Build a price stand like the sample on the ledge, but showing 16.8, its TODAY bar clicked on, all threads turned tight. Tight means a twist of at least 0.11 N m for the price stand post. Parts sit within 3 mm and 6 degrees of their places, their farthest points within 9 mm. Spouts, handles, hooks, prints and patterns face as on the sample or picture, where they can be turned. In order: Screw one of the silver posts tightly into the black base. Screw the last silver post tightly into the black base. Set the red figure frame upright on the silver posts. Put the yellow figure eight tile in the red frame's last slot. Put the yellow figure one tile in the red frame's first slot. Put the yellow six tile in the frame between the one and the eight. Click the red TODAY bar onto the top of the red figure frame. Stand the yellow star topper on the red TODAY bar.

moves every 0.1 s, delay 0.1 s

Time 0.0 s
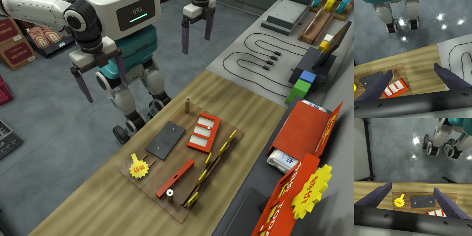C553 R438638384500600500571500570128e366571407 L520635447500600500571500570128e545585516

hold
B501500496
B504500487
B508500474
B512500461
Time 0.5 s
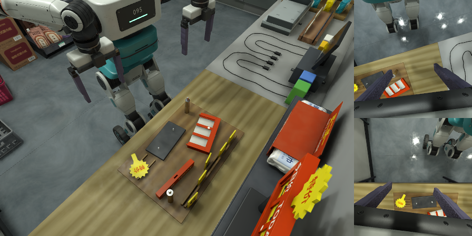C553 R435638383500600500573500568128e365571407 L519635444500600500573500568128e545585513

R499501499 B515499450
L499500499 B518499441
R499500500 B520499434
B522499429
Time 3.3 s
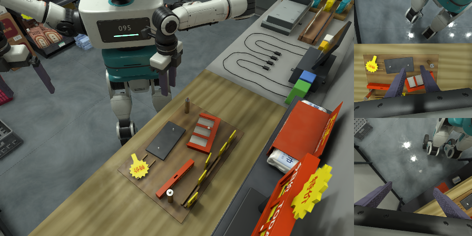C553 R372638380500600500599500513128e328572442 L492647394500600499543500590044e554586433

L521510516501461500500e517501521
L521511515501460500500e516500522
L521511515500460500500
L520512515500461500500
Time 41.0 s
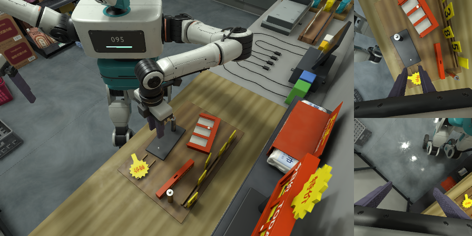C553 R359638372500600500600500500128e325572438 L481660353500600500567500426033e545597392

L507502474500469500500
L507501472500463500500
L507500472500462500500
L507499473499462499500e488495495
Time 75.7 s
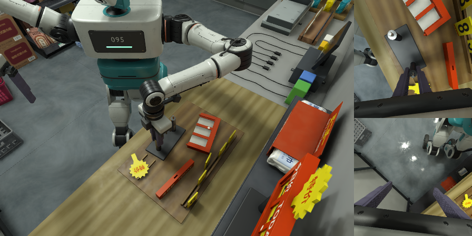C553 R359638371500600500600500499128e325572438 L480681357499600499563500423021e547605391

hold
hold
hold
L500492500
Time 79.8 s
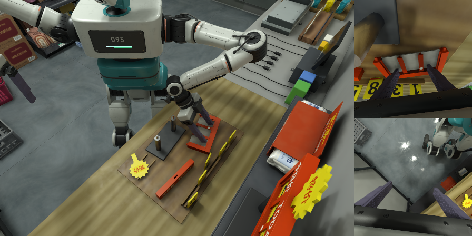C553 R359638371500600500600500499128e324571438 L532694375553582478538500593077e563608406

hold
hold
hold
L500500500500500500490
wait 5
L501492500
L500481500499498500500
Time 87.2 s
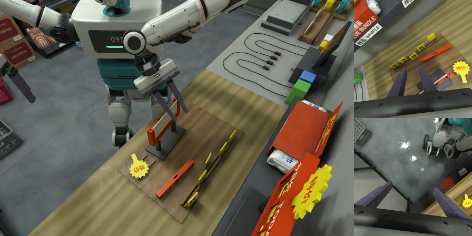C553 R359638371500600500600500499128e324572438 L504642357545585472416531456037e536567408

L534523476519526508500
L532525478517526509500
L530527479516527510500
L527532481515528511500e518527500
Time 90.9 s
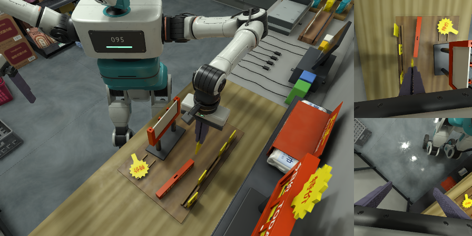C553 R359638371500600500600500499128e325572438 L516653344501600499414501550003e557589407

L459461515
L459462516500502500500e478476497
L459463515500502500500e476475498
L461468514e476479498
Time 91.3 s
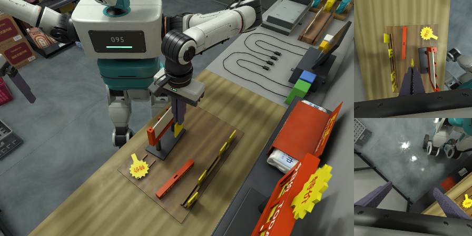C553 R359637371500600500600500499128e325571438 L498636351501600498415502553003e549579405

L465478513500501501500
L473494510
L482509507500501500500
L491517503
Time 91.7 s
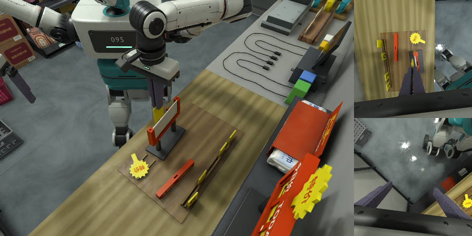C553 R359638372500600500600500499128e325572438 L483627357501600498416502554003e540572404

L497517500
L500511500
hold
hold
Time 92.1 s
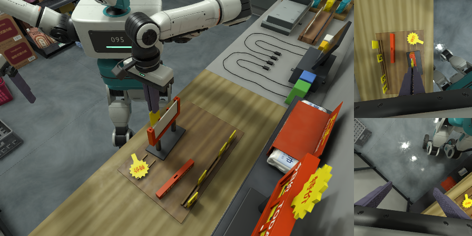C553 R359638371500600500600500499128e325572438 L481633357501600498416502555003e540574403

hold
L500501499501500501500
L501504499501499501500
L501509500
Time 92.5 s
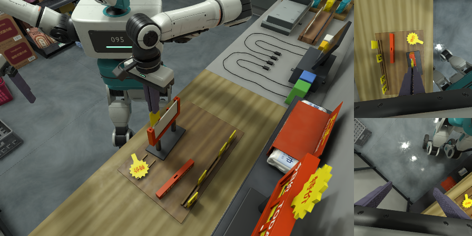C553 R359638371500600500600500499128e325572438 L481634357500600499416501555003e540574403

L500513500
L500517500
L500519500
L500519500
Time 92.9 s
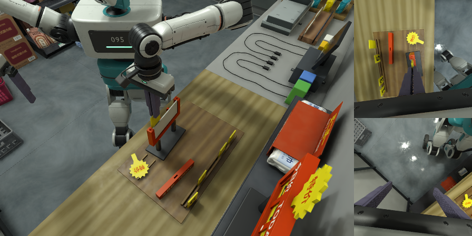C553 R359638371500600500600500499128e324572438 L481640357500600499416501554003e541576402

L500518500
L500517500e501503498
L500515500e500502498
L500510500e500502499
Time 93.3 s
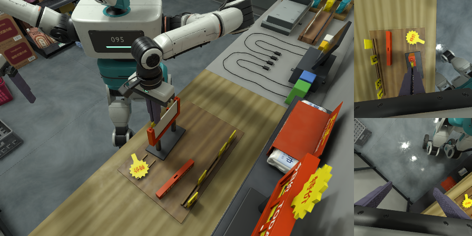C553 R359637371500600500600500499128e324571438 L481647357500600499416501554003e542579401

L500506500
L500503500
hold
hold
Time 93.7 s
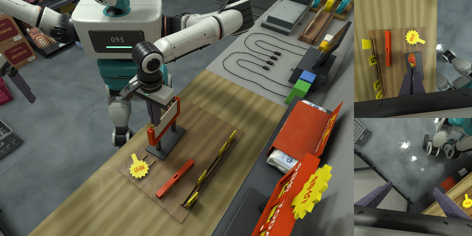C553 R359638371500600500600500499128e325572438 L481650357500600499416501554003e543580400

hold
L500499500500500500510
hold
hold
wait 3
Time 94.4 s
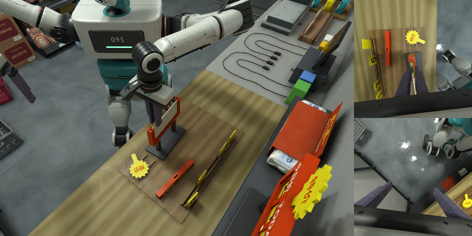C553 R359638371500600500600500499128e325572438 L481650357500600499416501554013e543580400

hold
hold
L500492500
L502483500501500500507
L510479501
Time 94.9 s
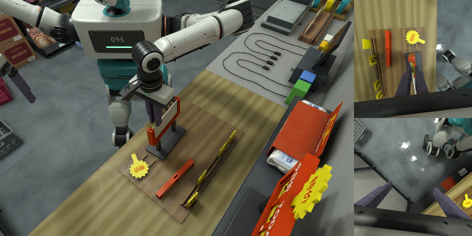C553 R359638371500600500600500499128e325572438 L481649357500600499416501554013e543579400

L521481503500501500500
L536491505500502500500
L549504506
L556515506500502500500e537518525
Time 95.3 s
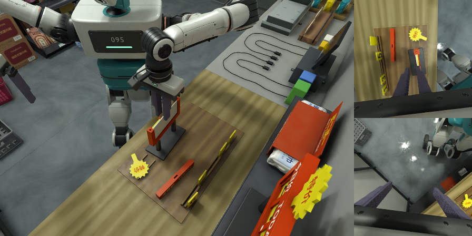C553 R359638371500600500600500500128e325572438 L490641358500600499417500555020e549579405

L558520506500502500500e536521528
L558521507500502499500
L558522507501502499500
L558522507501502499500
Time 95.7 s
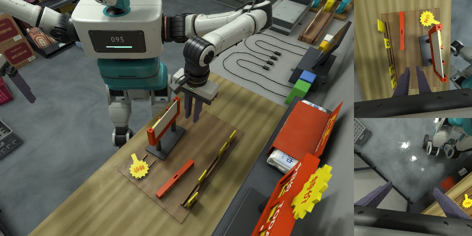C553 R359638371500600500600500499128e324572438 L515649361500600499418500558020e565589417

L558523507500502499500
L556525507500502499500
L553528506500502499500e514524525
L543535505500502499500e510520521
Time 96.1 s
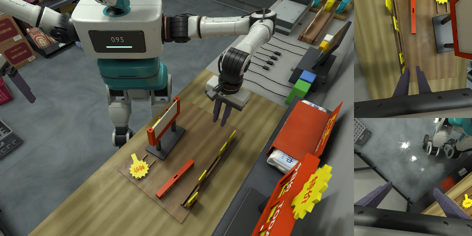C553 R359638372500600500600500499128e324572438 L540659364500600499420500560020e575603430

L530538503
L516532502501501499500
L506522500
L501511499
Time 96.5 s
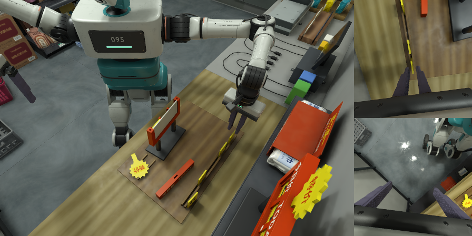C553 R359638371500600500600500499128e324572438 L554673365500600500421500562020e579610436

L500503500
hold
hold
hold
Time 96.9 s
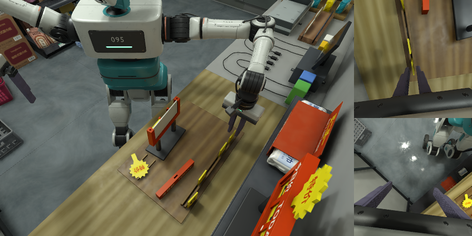C553 R359638371500600500600500499128e324572438 L555677365501600500422500562020e579611436

hold
L500504500499499500500
L500508500
L500510500
L500509499
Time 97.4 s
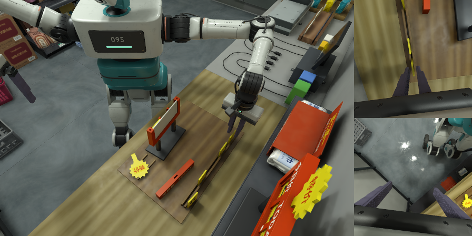C553 R359638371500600500600500499128e325572438 L555680365501600499421501561020e579611437

L500506500
hold
L500500500
L500499500500500500480
hold
L500500500
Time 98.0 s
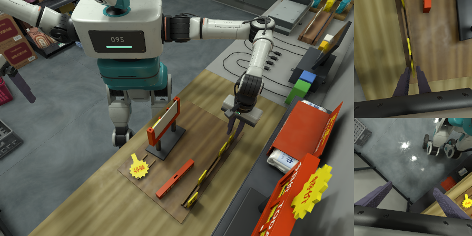C553 R359638371500600500600500499128e325572438 L555682365501600500421501561020e579612437

hold
hold
hold
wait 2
L500492500
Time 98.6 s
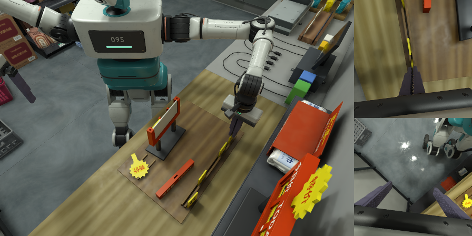C553 R359638371500600500600500499128e325572438 L555682365501600500421501561003e579612437

L499481500
L493467503
L485458507500499500500
L471456512500498501500
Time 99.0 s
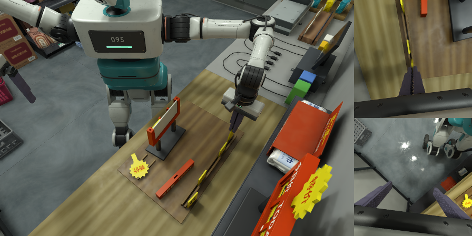C553 R359638371500600500600500499128e325572438 L554674366500600499421501561003e579611437

L460459516500498501500
L454462518500498500500
L450464517501498500500
L450464513501498501500
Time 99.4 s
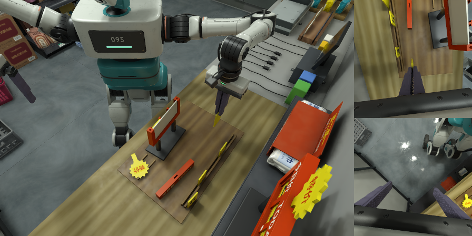C553 R359638371500600500600500499128e325571438 L538655372500600498419502559003e577605435

L451461508501498502500
L452459504501498502500e478462478
L453458502501498501500e474460479
L453463503500498501500e473465482
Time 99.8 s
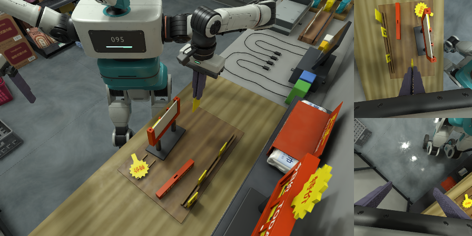C553 R359637371500600500600500499128e325571438 L514636377500600499417500556003e570591426

L456472505500498501500e474471485
L465490505
L476507504
L487516502
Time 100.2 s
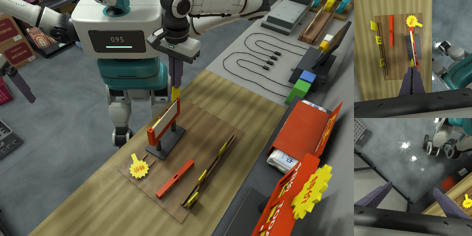C553 R359638372500600500600500499128e325571438 L498626378500600499416500554003e559579419

L495518501
L499512500
hold
hold
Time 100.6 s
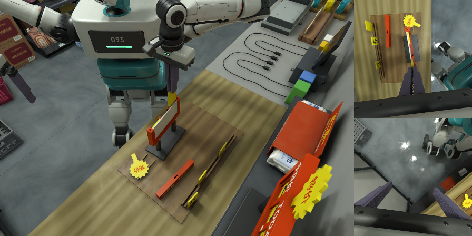C553 R359638371500600500600500500128e325572438 L495633379499600499416499554003e559580417

L500502500500499500500
L500505500501499499500
L500509500
L500513500
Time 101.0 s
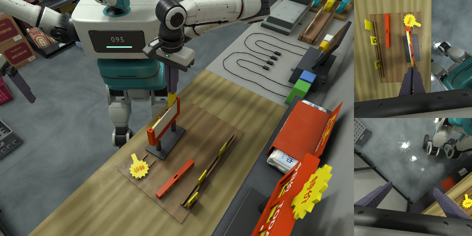C553 R359638371500600500600500499128e324572438 L495634379499600500416500554003e559580417

L500517500
L500519500
L500519500
L500518500e503504500
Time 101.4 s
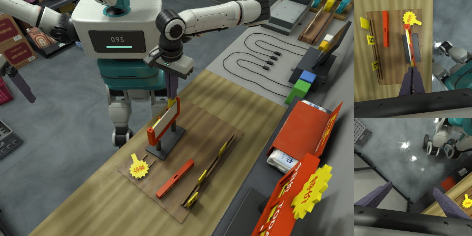C553 R359638371500600500600500499128e324572438 L495642379500600500416500554003e560582415

L500517500
L500515500
L500511500
L500506500
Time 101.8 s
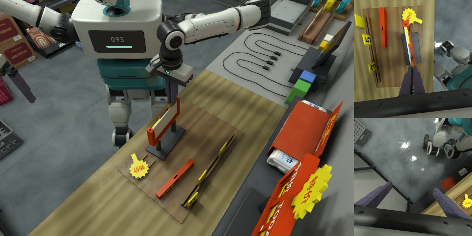C553 R359638371500600500600500499128e324571438 L495649379500600500416500554003e561585415

L500503500
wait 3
L500500500500500500510
hold
hold
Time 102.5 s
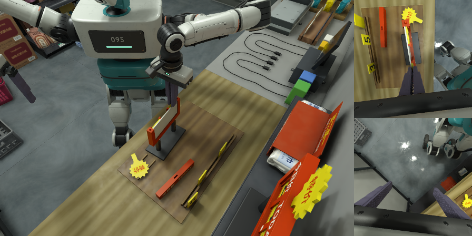C553 R359638371500600500600500499128e324571438 L495650379500600500416500554003e561585414

hold
hold
hold
hold
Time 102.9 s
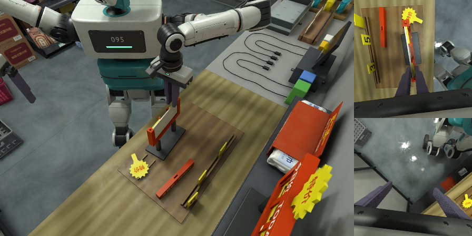C553 R359638371500600500600500499128e324571438 L494650379500600500416500554013e561585414

hold
L500491500
L501482498500499500540
L502478490500495500540
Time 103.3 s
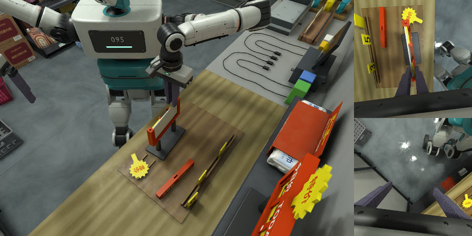C553 R359638371500600500600500499128e324571438 L495649379500600500416500554013e561585415

L504480479499490499540
L508492464498483498540e488492491
L511505451498476498528e486495486
L513514444497472498500e484499481
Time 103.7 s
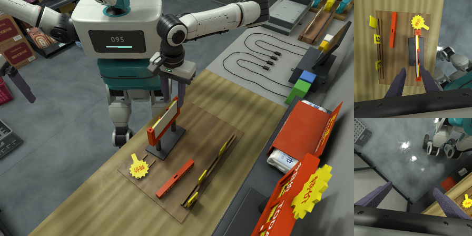C553 R359638372500600500600500499128e324571438 L496641370501600499408501540053e557582413

L513520442496471498500e482502478
L513522441495470498500
L513522440495470498500
L514523440494470498500
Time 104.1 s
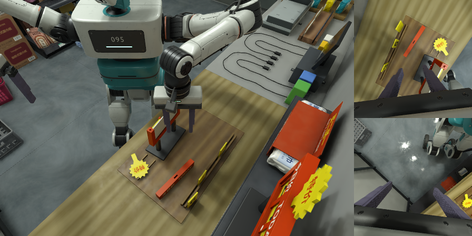C553 R359638371500600500600500499128e324571438 L502649345505600496400505497061e549582403

L514524441493470499500
L513526442493470499500
L512529445493471499500
L510535456494475500500
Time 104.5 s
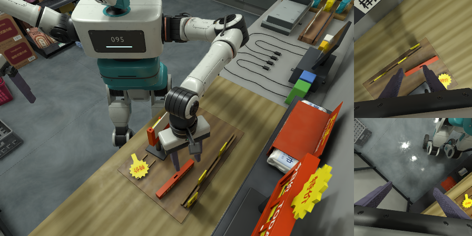C553 R359637372500600500600500499128e324571438 L508659319509599492412504453061e537589391

L507539468495480500500
L504533482496489500500
L502524493498496500500
L501512498
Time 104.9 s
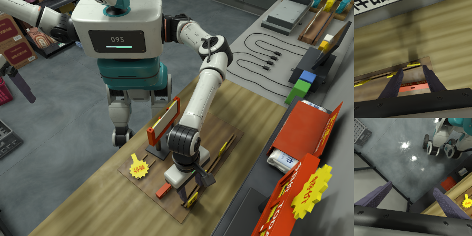C553 R359638371500600500600500500128e324571438 L510674305512599489429501430061e528599383

hold
L499501500
hold
hold
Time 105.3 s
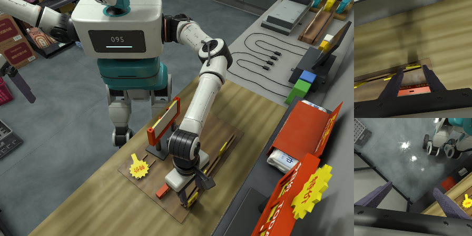C553 R359638371500600500600500500128e324571438 L511677305512599489430500429061e528601382

L500504500499500499500
L500508500
L500510500e499501500
L500510499
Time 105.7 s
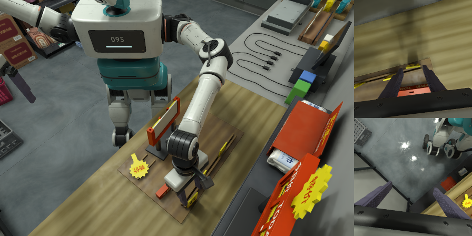C553 R359638371500600500600500499128e324571438 L511679305513598488430500429061e528601383

L499506500
hold
hold
L500500500499500500481
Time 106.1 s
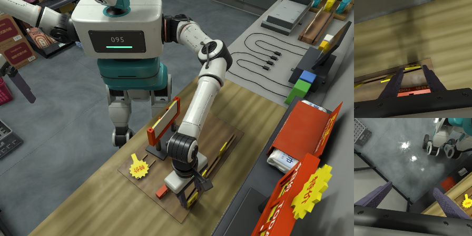C553 R359638371500600500600500499128e325572438 L511681305513598488430500429061e528602382

hold
L501500500500500500500
hold
hold
